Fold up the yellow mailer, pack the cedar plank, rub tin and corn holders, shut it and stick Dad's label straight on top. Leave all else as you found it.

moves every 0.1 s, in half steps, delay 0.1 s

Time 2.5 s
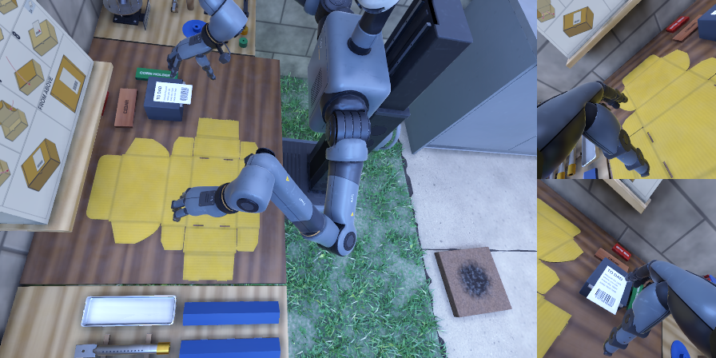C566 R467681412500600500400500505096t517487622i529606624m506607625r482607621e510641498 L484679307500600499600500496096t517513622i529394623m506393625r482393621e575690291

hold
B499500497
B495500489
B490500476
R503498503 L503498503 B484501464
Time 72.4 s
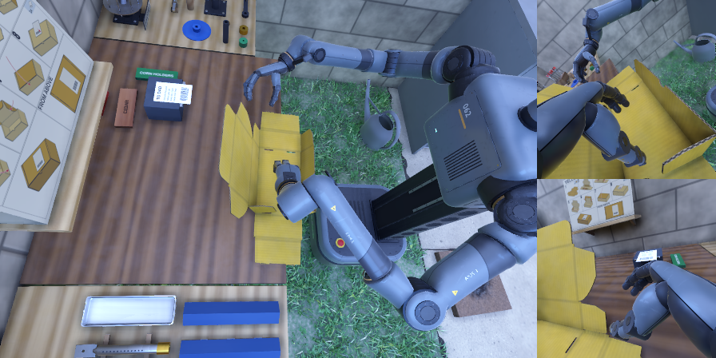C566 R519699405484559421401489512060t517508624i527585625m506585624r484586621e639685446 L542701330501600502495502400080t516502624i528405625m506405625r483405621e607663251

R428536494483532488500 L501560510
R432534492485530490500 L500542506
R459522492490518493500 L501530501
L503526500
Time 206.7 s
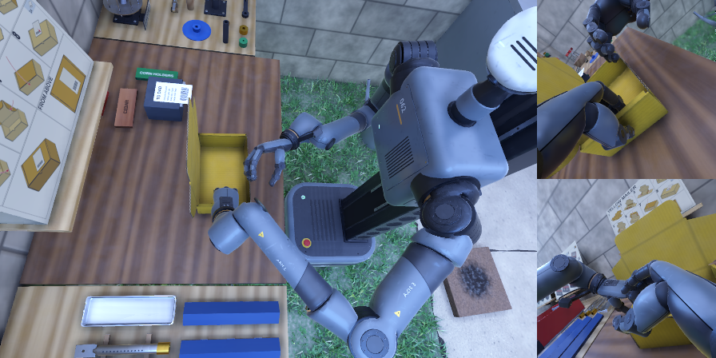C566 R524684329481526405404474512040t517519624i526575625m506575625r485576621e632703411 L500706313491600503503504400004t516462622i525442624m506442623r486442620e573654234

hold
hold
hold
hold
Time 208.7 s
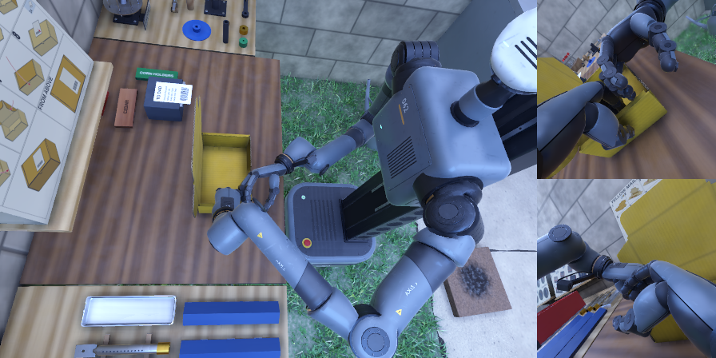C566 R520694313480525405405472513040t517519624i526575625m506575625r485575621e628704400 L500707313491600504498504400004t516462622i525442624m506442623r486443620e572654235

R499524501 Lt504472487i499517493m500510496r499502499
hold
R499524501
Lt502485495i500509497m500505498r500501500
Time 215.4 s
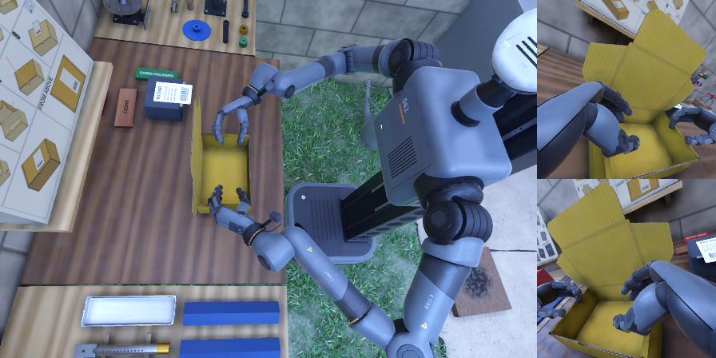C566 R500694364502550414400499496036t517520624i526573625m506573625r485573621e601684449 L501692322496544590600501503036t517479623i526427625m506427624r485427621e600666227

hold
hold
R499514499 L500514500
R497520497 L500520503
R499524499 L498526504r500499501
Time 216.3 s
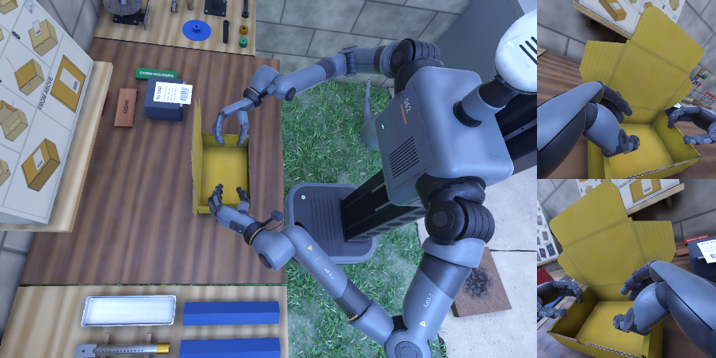C566 R500695363501551414400495496036t517520624i526573625m506573625r485574621e601684448 L501693323495544590600505503035t517479623i526427625m506427624r485427621e600669228

Rr500499500 L497534500
hold
hold
R496502498498502489500t500495500i500505500m500505500r500505500 L496532498510500488500
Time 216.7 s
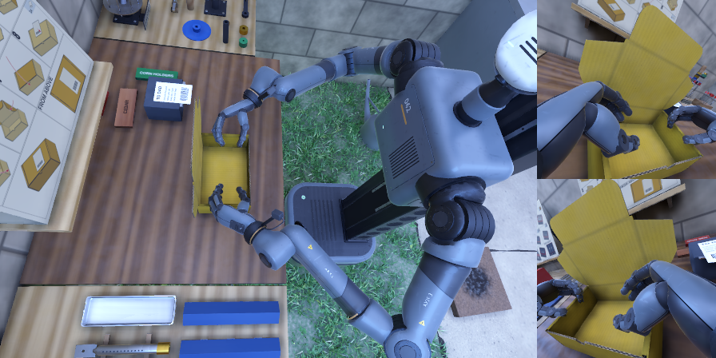C566 R500696363500551414400494496036t517520624i526573625m506573625r485573621e602685447 L501693323495545589600506503035t517479623i526427625m506427624r485426621e600670229

R494474497502502493500t500489500i501510500m500511500r499509500 L496528496517500486500
R492460491510504505500t500484500i501515500m500516500r498518499 L496526493520498486500
R492458483519506518500t500482500i502517500m500518500r498519500 L499524493520498489500
R492468480522508523500r499513500 L500522494520500489500
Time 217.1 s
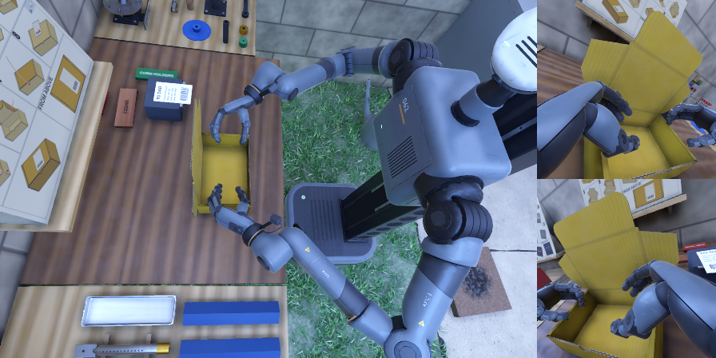C566 R499689361495559419401490499066t517506624i527588625m506588625r484590621e600686446 L501693323495535594600505504035t517479623i526427625m506427624r485428621e600668228

R491472481523508525500 L499520496520500489500
R491466484525508526500 L497518497520500489500r500498501
R489456486525508526500i500501500 L499518496519500491500
R490450487523508525500 L500518497513500490500
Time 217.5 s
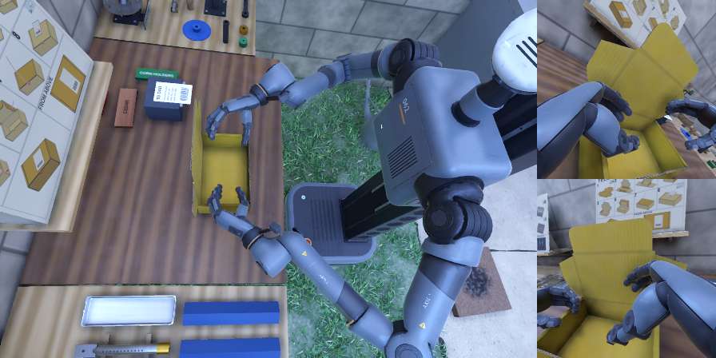C566 R497680358477570432405470501080t517498624i528594625m506595625r483595621e597689441 L501692322495523597600504504035t517479623i526427625m506427624r485428621e598664226

R489448488525508523500 Lr500497500
R489446488526508525500
R490446487525508526500 Lr500497500
R489446488525508526500
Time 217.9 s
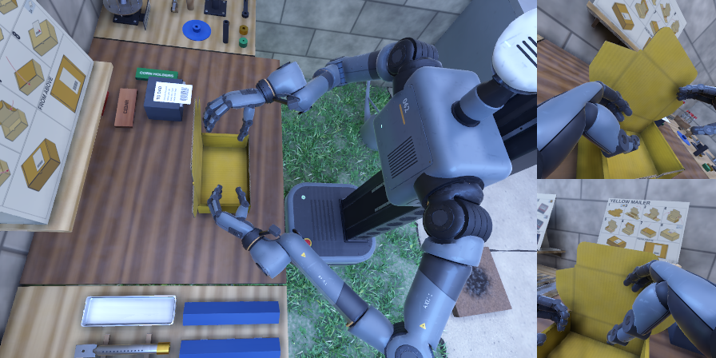C566 R495668356459575448412452499080t517498624i528595625m506595625r483595621e590689437 L501691322495522598600504504035t517479623i526427625m506427624r485428621e598663226

R489448488525508526500
R489448488525508526500 Lr500497500
R488448487526508525500 Lr500496500
R488448487526506525500e453476494
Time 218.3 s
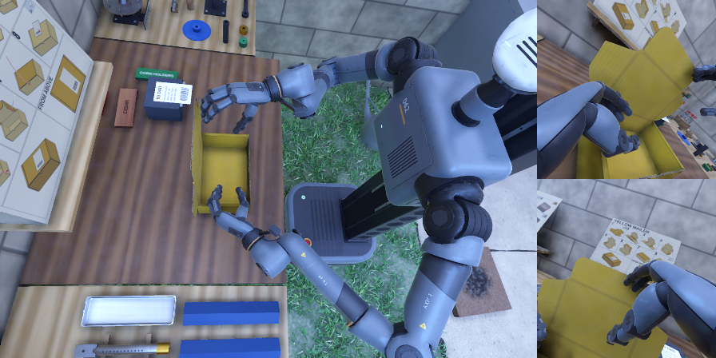C566 R492656354441574467424436493080t517498624i528595625m506595625r483595621e581686434 L501691322495522598600503504035t517479623i526427625m506427624r485427621e598663226

R483454488523506525500e458474496
R464480485521506522500
R445508483515506516500
R437534483508504509500
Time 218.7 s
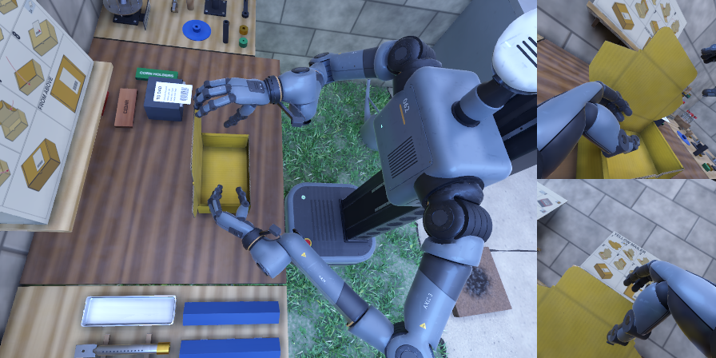C566 R487649352429568480434427485080t517498624i528595625m506595625r483595621e575682433 L501691322495522598600503504035t517479623i526427625m506427624r485427621e598663226

R441552484
R447554487
R455548490
R472530494
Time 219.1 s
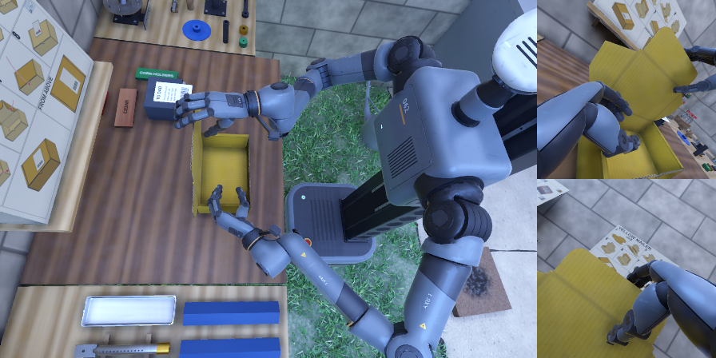C566 R474660349428567482435425484080t517498624i528595625m506595625r483595621e573684427 L501691322495522598600503504035t517479623i526427625m506427624r485427621e598663226

hold
hold
hold
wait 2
R494504500e497494506
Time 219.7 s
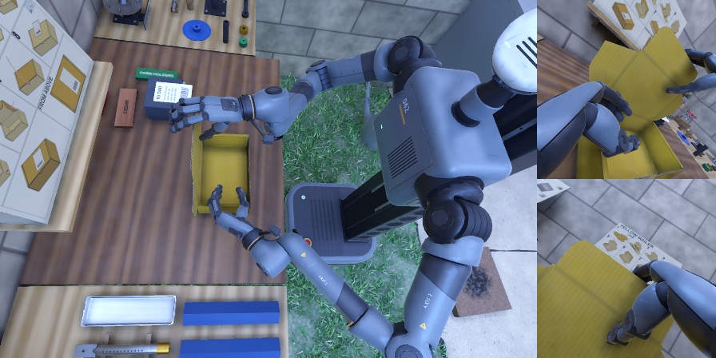C566 R474661349428567482435425484080t517498624i528595625m506595625r483595621e573685426 L501691322495522598600503504035t517479623i526427625m506427624r485427621e598663226

R492506500
hold
hold
R501504501497500514500
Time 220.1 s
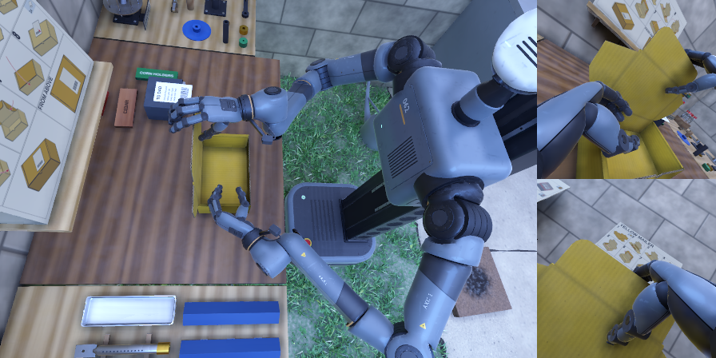C566 R473661349428566482435425484080t517498624i528595625m506595625r483595621e572684427 L501691322495522598600503504035t517479623i526427625m506427624r485427621e598663226

R508508503494500528500
R511512503492500532500
R513510502491500534500e559546475
R513512502491500534500e557540471
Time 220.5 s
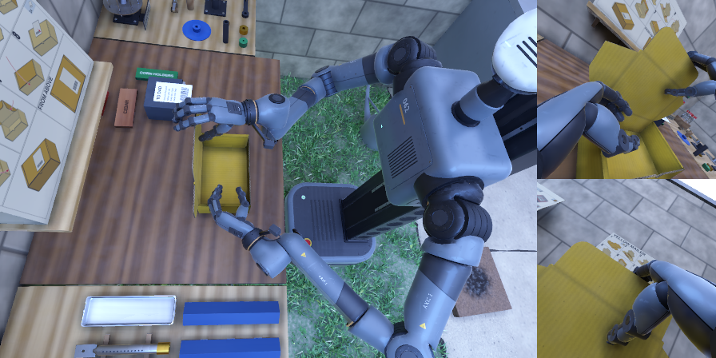C566 R475661349417553480449415487080t517498624i528595625m506595625r483595621e580690425 L501691322495522598600503504035t517479623i526427625m506427624r485427621e598663226

R510516502491500534500e547530477 Lr500496501
R508520500492500532500
R507526499493500531500 Lr500497501
R510532496492500529500i500496501
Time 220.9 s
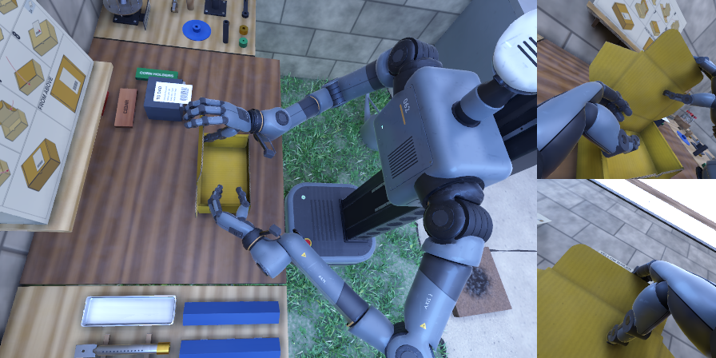C566 R479662349406526477475403494082t516499624i528598624m506595625r483595621e590696423 L501691322495522598600503504035t517479623i526427625m506427624r485425621e598663226

R516538493494498525500
R524546491t501500499i499491502 Lr500499500
R529552490503498500500i499489503
R530548491505498490500i499488503 Lr500500499
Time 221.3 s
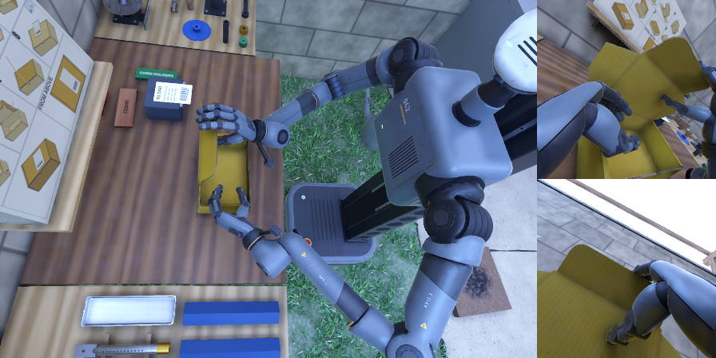C566 R485665348403511476489401498083t517499624i529601623m506595625r483596621e590694427 L501691322495522598600504504035t517479623i526427625m506427624r485425622e598663226

R533542494508500482500i499490502
R531538498508500473500t500500501e564524486 Lr500499500
R524536499509500469500
R510540502509500469500
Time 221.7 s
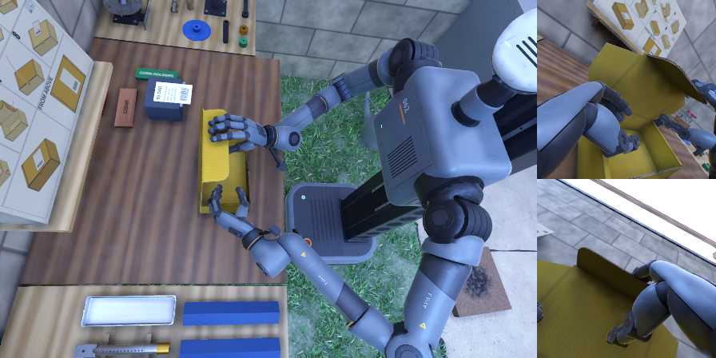C566 R494674348407527476474404494081t517498623i528596625m506596625r483596621e604699425 L501691322495522598600504504035t517479623i526427625m506427624r485427621e598663226

R493544501508500471500 L497520500
R476540498506500480500m500496500r500497501
R468532498503500489500i499491501m500493501
R475524499m500490500r500495501
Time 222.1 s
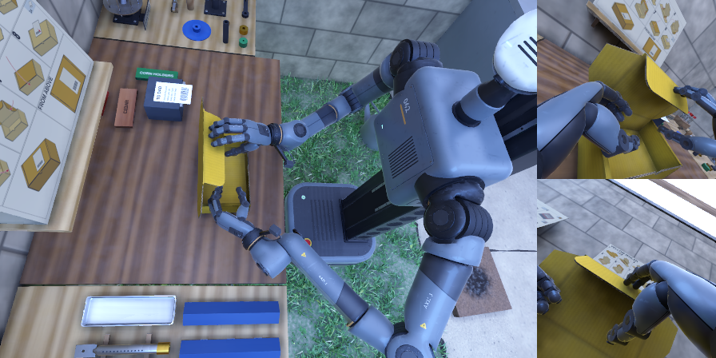C566 R493680348412542478460409490081t517499624i528594625m506600624r483597621e607701420 L501691322496521598600504504035t517479623i526427625m506427624r485426621e597663226

Ri500496500m500492500
Lr500499500
R497506500i500500499m500494500r500500499
R513492502i500502499r500501500
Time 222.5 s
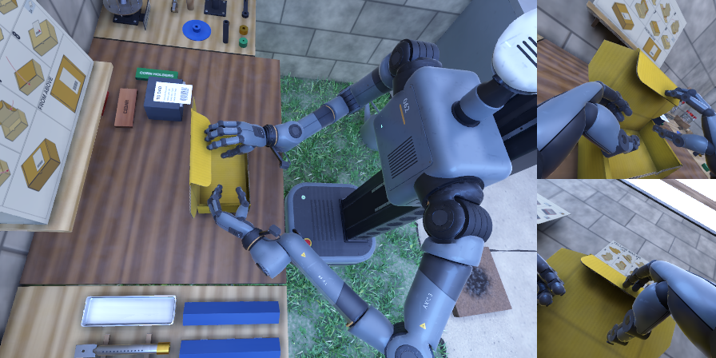C566 R491681348412543478459410490077t517499624i527589625m506596624r483594621e607702419 L501691322496521598600504504035t517479623i526427625m506427624r485427621e597663226

R531478501i500503500
R542470501i500505500m500496501r500501500
R544470503i500504500 Lr500498501
R542474510
